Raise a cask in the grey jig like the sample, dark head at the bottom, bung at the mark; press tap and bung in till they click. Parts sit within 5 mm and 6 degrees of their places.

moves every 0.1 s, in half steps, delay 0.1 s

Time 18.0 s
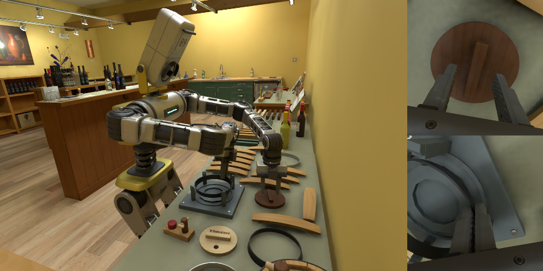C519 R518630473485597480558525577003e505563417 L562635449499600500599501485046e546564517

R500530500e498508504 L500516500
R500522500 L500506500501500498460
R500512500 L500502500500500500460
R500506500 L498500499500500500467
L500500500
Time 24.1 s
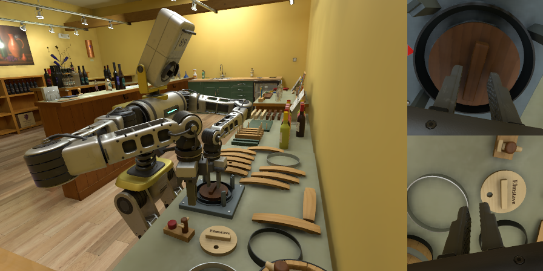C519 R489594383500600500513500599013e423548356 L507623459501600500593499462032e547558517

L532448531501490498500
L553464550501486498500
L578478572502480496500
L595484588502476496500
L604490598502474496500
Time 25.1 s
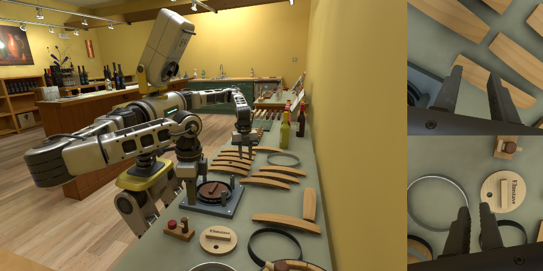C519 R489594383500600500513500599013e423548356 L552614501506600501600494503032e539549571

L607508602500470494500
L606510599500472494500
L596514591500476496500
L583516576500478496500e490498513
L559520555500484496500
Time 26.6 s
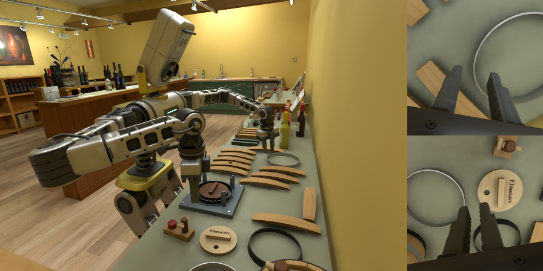C519 R495593385500600500492500600016e428548356 L585627531510599503594489531032e532552581

R576508526500424500540 L507566503
R588516528500410500528e597502506 L506558502
R592522530498404499500e597500517 L504544502
R593526531499404497500 L502530501
R593530531501404498500 L502516501
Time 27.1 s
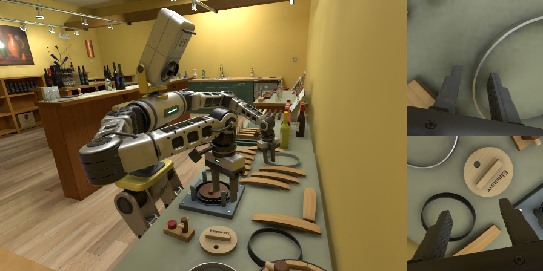C519 R519598393500600500420500560059e454549359 L586640532510599503594489531032e534557578

R594530529500402500500 L502506501500500500468
R593532531498402499500
R593534531499404497500 L500500500
R593536531501404498500e580510553
R594538529501404498500e575506558
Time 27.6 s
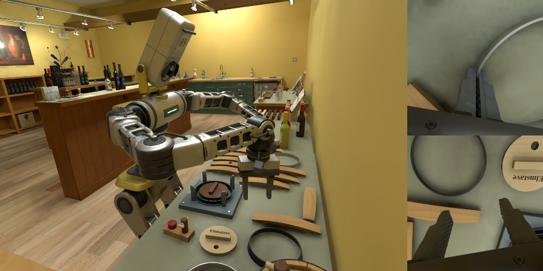C519 R542606401499600500402499482059e477553370 L586640532510599503595489531002e534557577

R592540528501404498500e574512566
R592542528501406498500e572518576 L500498500
R584542527499412497500e566516580 L500486500
R573542522499424497500e554514579 L500470500
R554536516499444497500 L497452497500498500500
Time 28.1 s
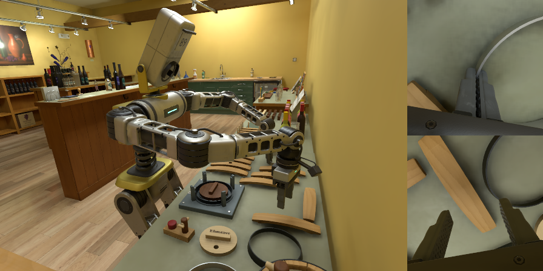C519 R565617408499600500447500415059e496557391 L586637532510599503594490531002e534556578

R533530510501464498500 L491442490
R516518503501482498500 L475434472501496498500
R507508499 L452434454501492498500
L428440428500486500500e508480492
L412448411499484502500e517482479
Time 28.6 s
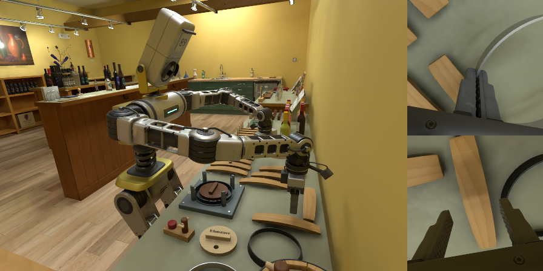C519 R570621409500600500462500407059e499559398 L576621522510599504592490538002e533551580

L400458402500482500500e528484464
L397466398500482500500
L396476397500482500500
L396480396499482502500
L396484397499482502500e546496396
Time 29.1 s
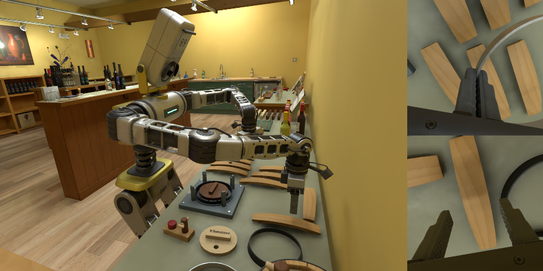C519 R570621409500600500462500408059e499559398 L548612495509599505584490553002e543549564

L396488397500480500500e542494381
L396490396500480500500
L395492395500482500500
L396496396500480500500
L396498397500480500500
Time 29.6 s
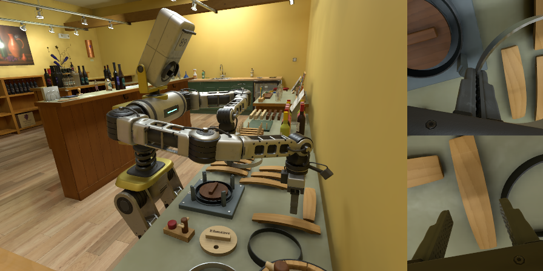C519 R570621409500600500462500408059e499559398 L520610467507599508573489567002e549550527

L397500398498482499500e473504358
L401502404498482499500
L415504419500484500500
L434506435500488500500
L461508460
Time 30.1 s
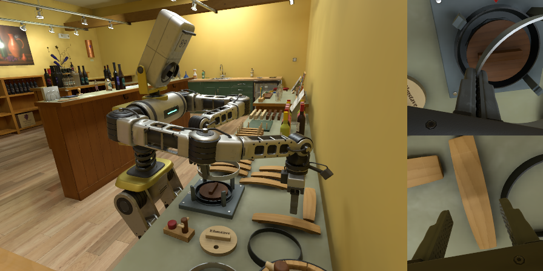C519 R570621409500600500462500408059e499559397 L494611443506599508562490578002e539552495

L481506479500496500500
L495504491
hold
L502500501501500498500
hold
R500502500500500500503
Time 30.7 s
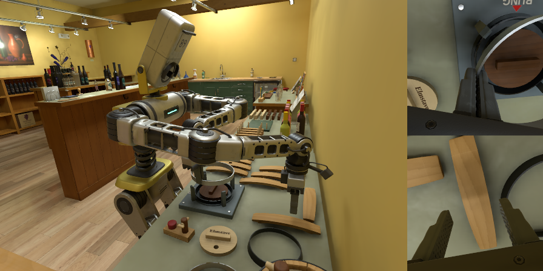C519 R570621409500600500462500408059e499559397 L493612441506599508560490579002e537553492

R502510501 L500506500
R503524503 L502516501
R504544502 L502526501503500499500
R502560501 L500532500
R502560501 L500530500
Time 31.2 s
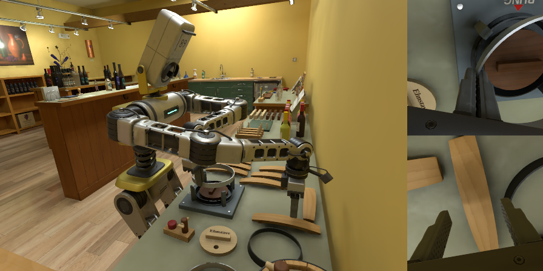C519 R571628409500600500462500408062e500564401 L493616441507599509560489579002e536556491

R499550502 L500522500
R500536500 L500514500
R500522500 L500506500
R500510500
R501504498500500500460 L500504500500500500510
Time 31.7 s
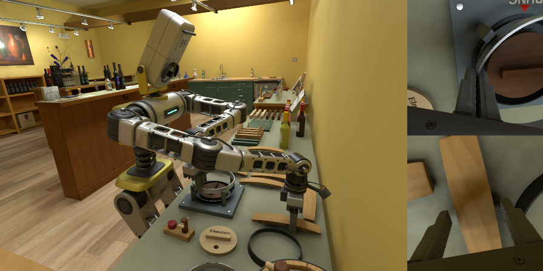C519 R571639410500600500462500408062e500568405 L493621441507599509561489579002e536558491

R500500500500500500460
R500500500500500500460
R500500500500500500490
R500496500500500500490 L500496500
R500484500500500500490 L500484500
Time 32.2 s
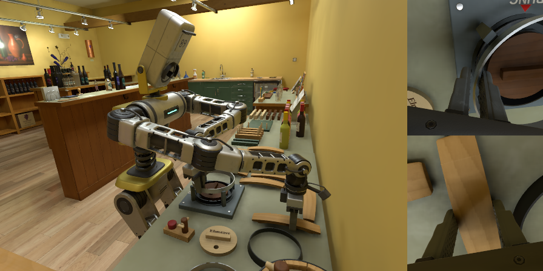C519 R571639410500600500462500408043e500568405 L493621441507599509560489579012e536558491

R501466498e499476487 L498470499
R496450498 L498448499
R490438498502502501500 L498430499
R468432493508508501500 L501418498497498501500
R446426488516516503500 L503410497496496500500
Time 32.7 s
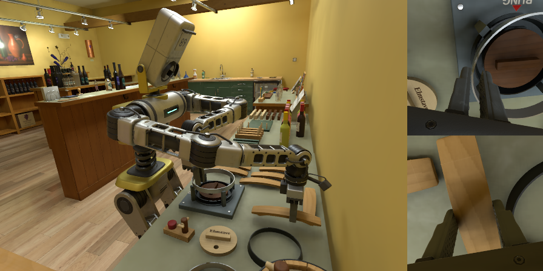C519 R568625409500600502460502409043e497561395 L493606441506599508560490579012e536550491

R420426484532532507500 L507390494489492500500
R402428485545546510500e408492389 L511372489483484499538e508420523
R391434485553552518500 L518366484469474502500e512418540
R390438488557554524500 L525370476456464506500e517438553
R391444491560554532500 L537390468443452513500
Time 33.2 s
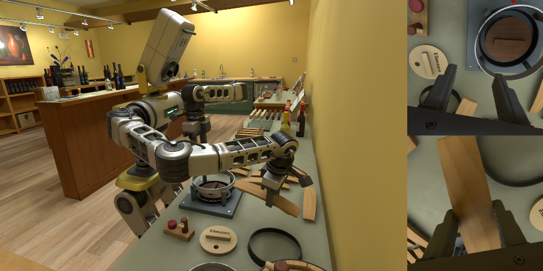C519 R545608405498593537430525433043e473560368 L496576438506599490547506588050e539533500

R391448491562552539500 L543414460433444520500
R392452494561548545500 L543446460436448523500
R396456495559544546500 L535474463446460525500
R410466501550534545500 L523496471462474519500
R432476508542524539500e431498488 L513506479478486510500
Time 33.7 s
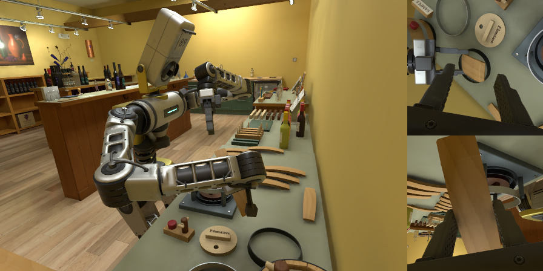C519 R515595404497556583401511488043e444564358 L507559428503580440500560580050e546539515

R457490514529514525500 L507508490
R479500515514506513500
R492502510
R498500504502500501500
hold
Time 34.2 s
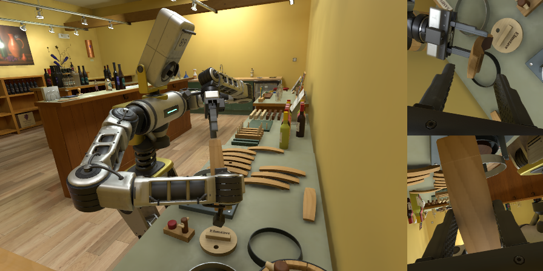C519 R508593407496544590400500495043e439563357 L508560426503578437497563578050e547541516

R501500498
hold
L499508493
L500520485500498500500
L501536472
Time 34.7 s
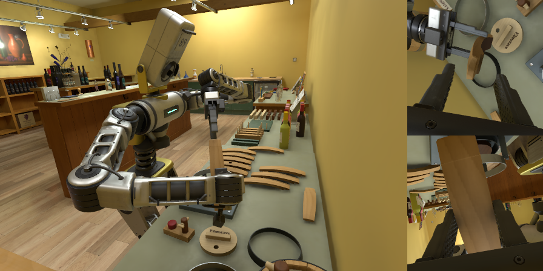C519 R508594407496544590400500495043e439564357 L508563424503578437496563578050e547541514

L500546463
L501542466
L502530475
L501516487
L500508496500500500460
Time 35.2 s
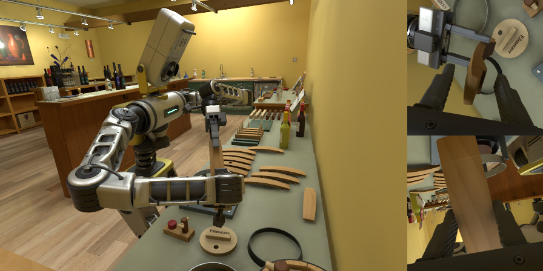C519 R508594407496544590400500495043e439564357 L508572417503578437496563578050e545547510

L501502498500500500460
L500500500500500500462
hold
R500500500500500500527
hold
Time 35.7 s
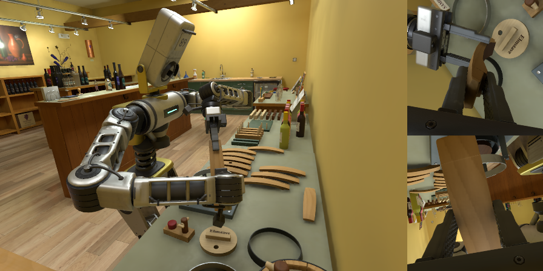C519 R508594407496544590400500495061e439564357 L508572417503578438496563578021e545547509

hold
hold
R499498497
R499494487
R501486472 L499498502504502500500
R503480458 L489492515517510501500
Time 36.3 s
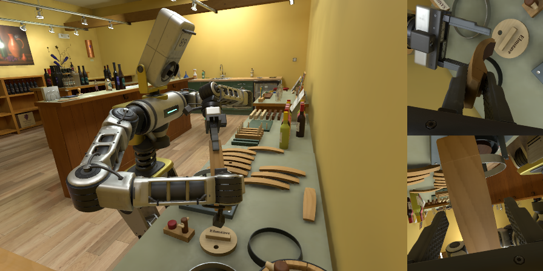C519 R508593405496544590400500495070e439563357 L508572417503578438497562578021e545546509

R502476453 L474484530530520500500
R501484468 L459482546543534496500
R501494487 L450484557551546493500
R502498496 L460490564542546492500
L476496562526538494500
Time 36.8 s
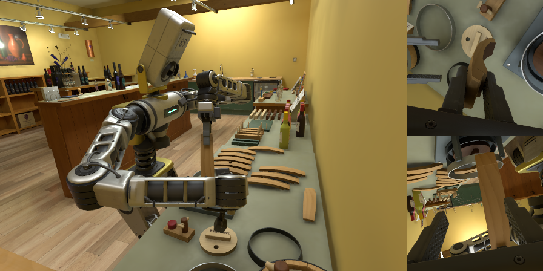C519 R509589397496544590400500495070e440562357 L499568428493595470523531592021e541537502

L492500544512524497500
R499500502 L502500527505510498500
hold
L501500503
hold
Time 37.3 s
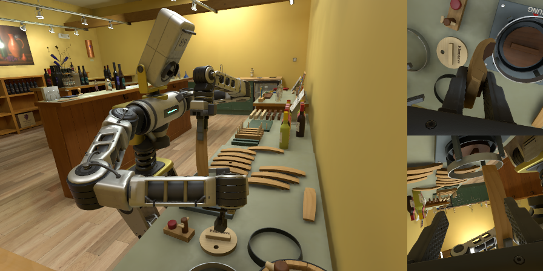C519 R509588397496544590400500495070e440562357 L497568437492598480538522590021e542536504

hold
L502502505
L505504513502500501500
L506518516
L506532516502502501500
L505546513
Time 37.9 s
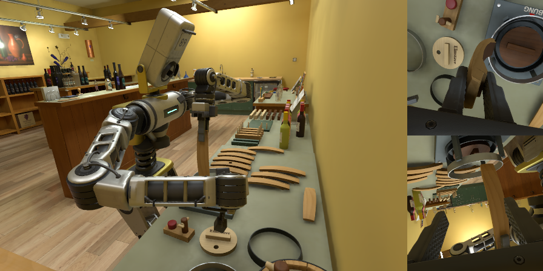C519 R509589397496544590400500496070e440562357 L498572440491598481538521590021e544539507

L504550510
L502552505e506524511
L500550504e503520508
L501544503
L503536503
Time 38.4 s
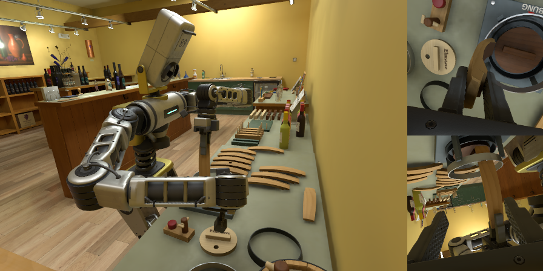C519 R509589397496544590400500496070e439563357 L499587442491598481538521590021e545546509

L501528503
L501524503
L501516503
L501510503
L500504500
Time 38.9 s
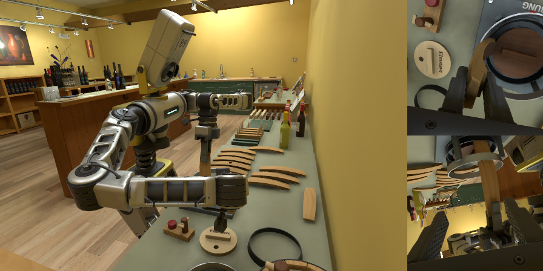C519 R509588397496544590400500496070e439563357 L499592442491598481538521590021e546549511

L500502500498500499515
hold
hold
hold
L500498500
L501484503
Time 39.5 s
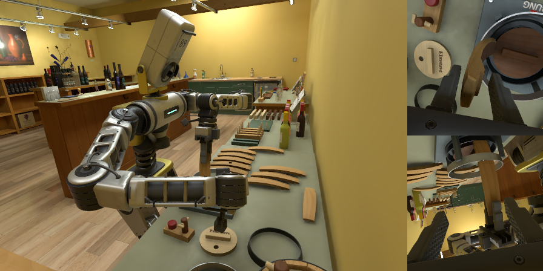C519 R509589397496544590400500496070e439563357 L499592442491598480538522590036e546550511

L503466508
L507444514
L510428522502500501500
L522438542503502499500
L536462563503506497500
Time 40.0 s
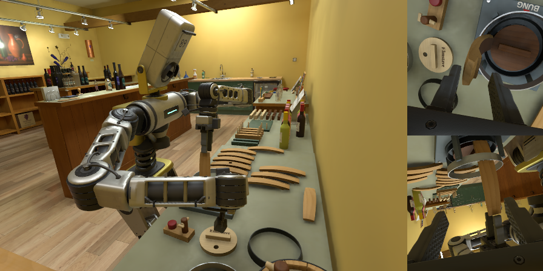C519 R509589397496544590400500495070e440563357 L501578446491598481538521590036e547543516

L551486589506508496500
L564502611509510495500
L570514623509510495500
L572522628509510495500
L573526631510510496500
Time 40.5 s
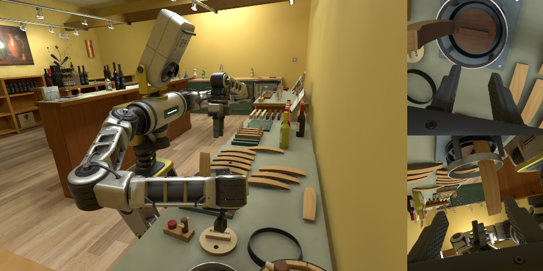C519 R509589397496544590400500496070e439563357 L519578477495599487547514587036e548547547

L573528631511512494500e454518641
Re502500501 L574530629509512493500e437514634
L573534626510512496500e427512621
L570538623510510496500
L565540614509510495500
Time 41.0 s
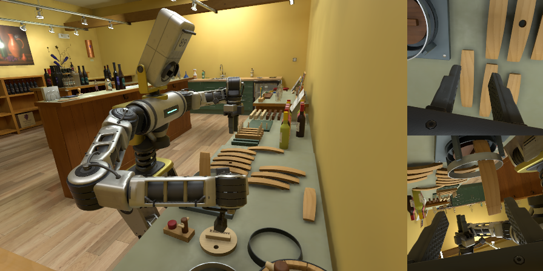C519 R509588397496544590400500495070e440562357 L539586511498600496556505582036e531551582

L554538594508508497500
L538536568506506496500
L523526538
L511516515503502499500
hold
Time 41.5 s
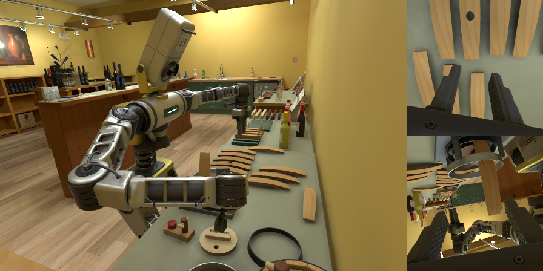C519 R509588397496544590400500496070e440562357 L548594527500600500561500579036e520551592

hold
L500500500
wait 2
B501500500
B504500500
B507500500
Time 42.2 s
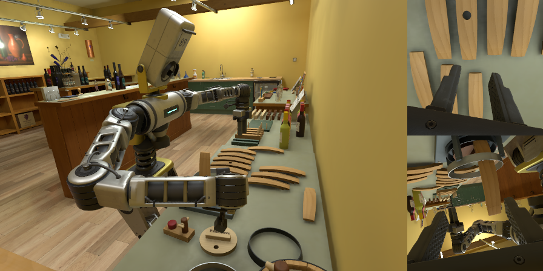C519 R509588396496544590400500495070e440562357 L548594527500600500561500579036e521551592

B508500500
B507500500
B504500500
hold
hold
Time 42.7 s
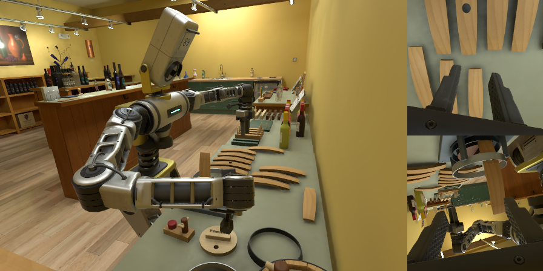C519 R512589395496544590400500495070e443562356 L551594526500600500561500579036e523551591

hold
hold
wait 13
R509494504497502501500
R524490510491504501500
R552500522483508499500
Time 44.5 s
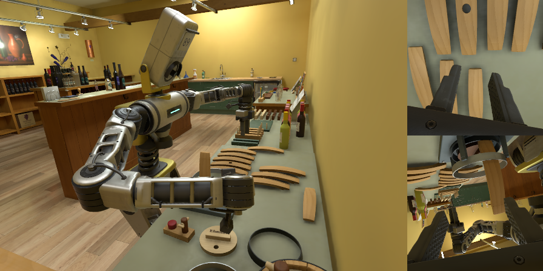C519 R513588396497545589400500497070e444562356 L551594526500600500561500579036e523551591

R577514533477512499492
R601532543468518499500
R618544550464522498500
R626552551462526497500e587496530
R626556551463528495500e590494538
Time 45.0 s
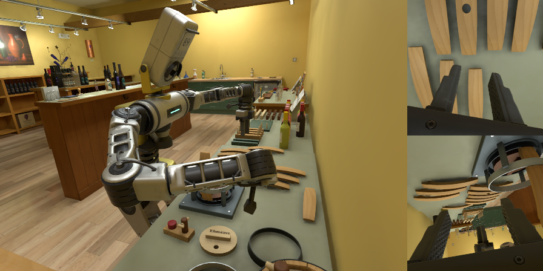C519 R538595406509567573401502511062e464562361 L551594526500600500561500579036e523551591

R627560549464528493500e593494548
R625564548464528492500e591498558
R621564547465528490500e590500569
R616564544468528489500e587502578
R599562537473524491500e571506578
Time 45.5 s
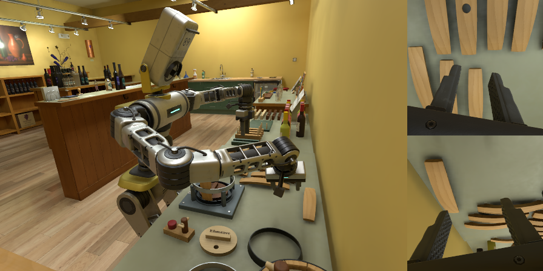C519 R575613421531586540408517535062e489562378 L551594526500600500561500579036e523551591

R579556529480520491500e557510572
R551542517485514494500e535508552
R527530507e517508531
R511518500496504498500
hold
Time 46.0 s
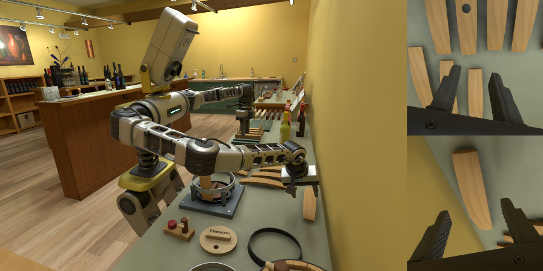C519 R587623425538589527413525542062e498564390 L551594526500600500561500579036e523551591

hold
hold
hold
R506510502 L499486497
R510522507 L498468495498504499500
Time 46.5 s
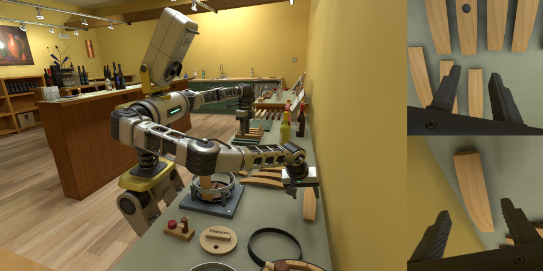C519 R588624425538589526413525542062e498564391 L551593525500600500561500579036e523551591

R519538512 L497442488496508500500
R526550515 L490418478494516500500
R525552517501500498500 L480402455488532497500
R520546515 L471400429483550495500
R514532508 L463414408477562493500
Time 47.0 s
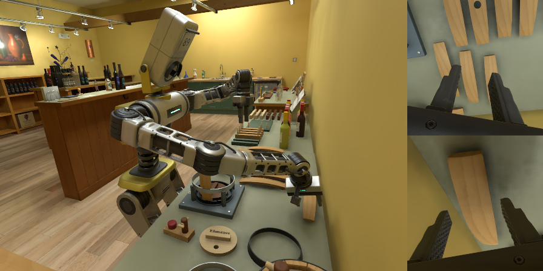C519 R594637429539588527413525542062e503571404 L546569513502599489582505557036e531548584

R510520507500500500500 L457432397474570489500
L453450391472576484500e546482437
R502502501500500500460 L450464386472578479500
R501500498500500500460 L451476384471576475500
R500500500500500500460 L451482384471574470500
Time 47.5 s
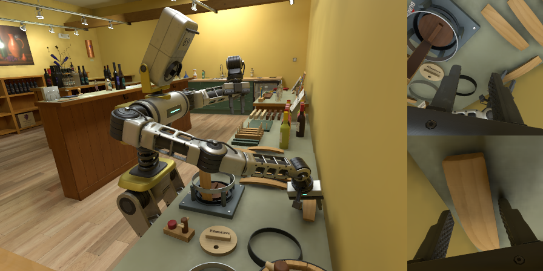C519 R595638430538588527413525542041e504572409 L534558486502594465600497497036e544545566

R500500500500500500490 L451488384471574466500
R500500500500500500490 L451494384471572462514
R500500500500500500490 L451500384470568457500
R500498500 L452504382470566453500
R500484500 L452506382472564449500e512508416
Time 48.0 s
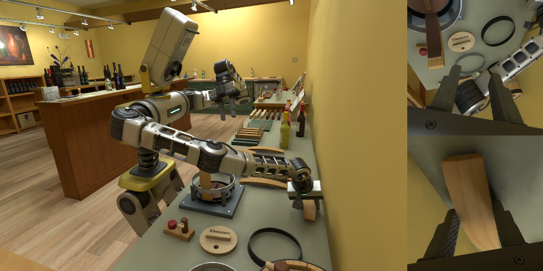C519 R595638430538588527413525542041e504572409 L519557452503578438563450441039e552548542

R498468499 L453510385472560447500e506510418
R495450496 L457512391474552448500
R488440493 L462516399477544451500
R467434482504498500500e473468419 L471516420480534459500
R440436468509494499500e453472395 L481514442486522472500
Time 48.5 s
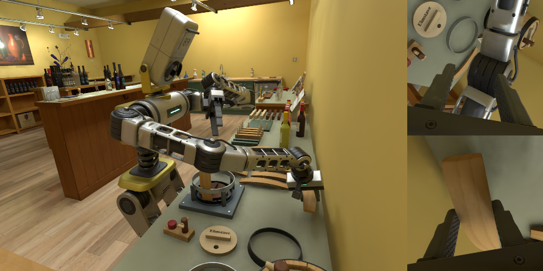C519 R590623427539588529413525541041e501566396 L508560426503562422508422438050e552550521

R412438452517488501500e426484382 L491510466493512486500
R393438446526484500500e404494382 L497506486496504494500
R383442442533480499500 L502504496499500497500
R379446442536478498500 L500502500
R377450442538478497500
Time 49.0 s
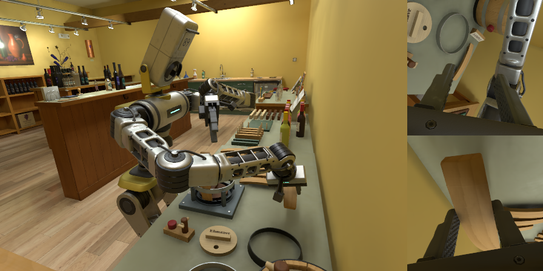C519 R563609414534578552407518534041e475565367 L508561423504560420502420440050e551551518

R377452442541478496500
R375454441542478494500
R374454443542478492500e390498469
R375456445543480490500e396490478
R380460450544482488500
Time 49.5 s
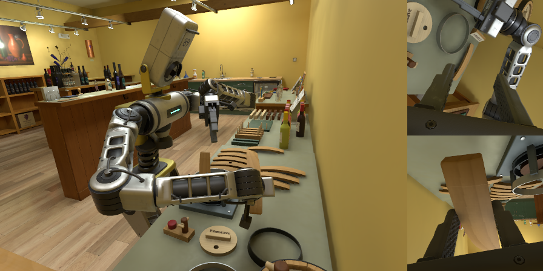C519 R530597399525551583403514521041e444566357 L508561423504560420503420440050e551551518

R393466459540484488500
R414474472533488490500
R446484490522492494500
R471494501514494497500
R490500504
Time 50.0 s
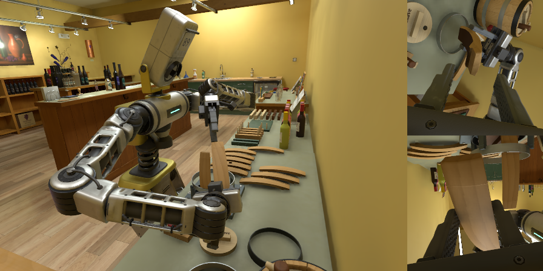C519 R510591393519526595402516515041e430564356 L508561423504560420503420440050e551551518

R497500501503500499500
hold
L500500500
L501502498
L499508491
L499516482498500499500
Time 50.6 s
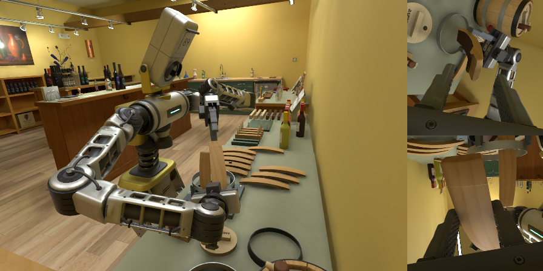C519 R510591393519525595403516515041e430564356 L508562422504560420503420440050e551551517

L500528465
L500536454
L501534457
L501526468
L501514481
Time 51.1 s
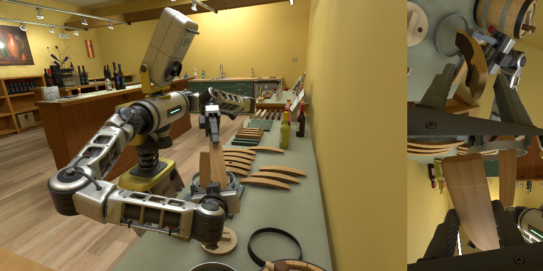C519 R510591393519525595403516515041e430564356 L508570412504560420502420440050e549556511

L501504492500500500460
L501500498500500500460
L499500502500500500460
L499500502500500500479
R500500500500500500529
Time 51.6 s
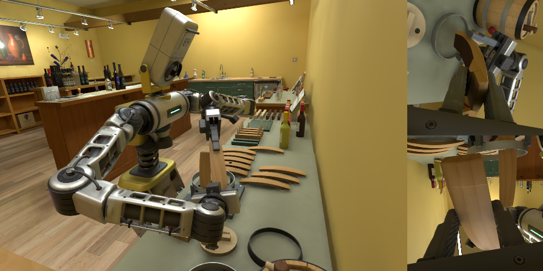C519 R510591393519525595403516515041e430564356 L508570411504560420503420440021e549556510

hold
hold
hold
R499500497
R497496486 L502498501502500501500
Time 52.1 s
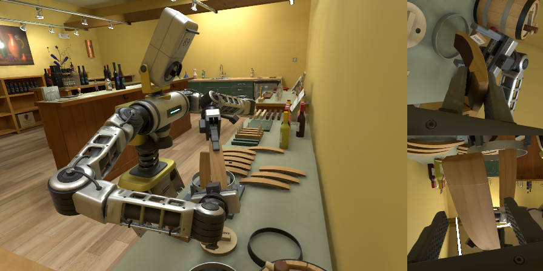C519 R510591393519525595403516515070e430564356 L508571411504560420503420440021e549556510

R493492471 L501496503506502500500
R488484451498500504500 L493490517517506501500
R483478438495502511500 L480484533530512500500
R474484439488506528500 L460482548545528497500
R466500442480512548500 L442484560557546494500
